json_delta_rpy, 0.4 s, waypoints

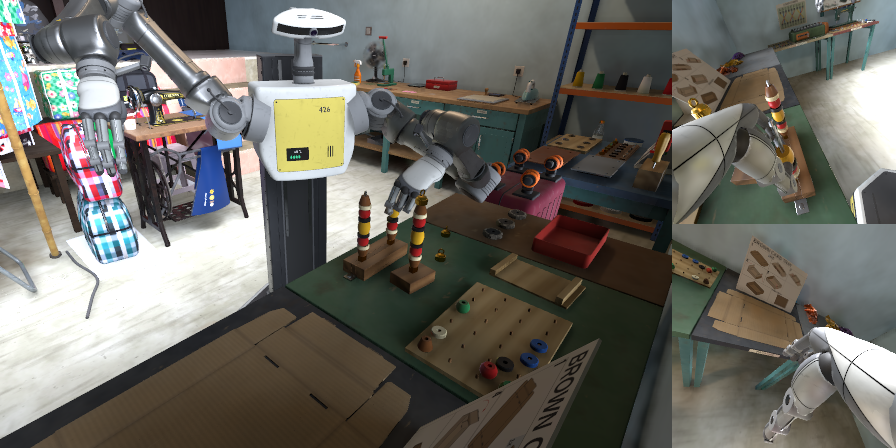R 424 -473 1079, 0 0 -100, 100 0 0, 104, tips 9 -10 133, 25 112 135, 7 113 135, -11 113 131. L 501 90 919, -30 -20 -93, -56 83 0, 12, tips 17 -31 122, 18 -71 123, 7 -49 68, -12 -47 60. Base. Camera 1252 -339 1305, -84 31 -44, 34 94 1

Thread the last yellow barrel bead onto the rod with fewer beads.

{"right": {"position": {"x": -0.1, "y": -0.3, "z": -0.2}, "thumb": {"thumb_x": 0.0, "thumb_y": 0.1, "thumb_z": 0.0}}, "left": {"position": {"x": -0.1, "y": 0.2, "z": -3.2}, "rotation": {"roll": 0.1, "pitch": -0.1, "yaw": 0.1}, "grip": 0.00, "thumb": {"thumb_x": -2.0, "thumb_y": -6.0, "thumb_z": -0.9}, "index": {"index_x": 1.0, "index_y": 6.6, "index_z": -2.1}, "middle": {"middle_x": 0.0, "middle_y": -0.1, "middle_z": 0.0}, "ring": {"ring_x": 0.0, "ring_y": -0.1, "ring_z": 0.0}}, "base": {"forward": -0.1, "left": -0.2, "turn_left": 0.0}}
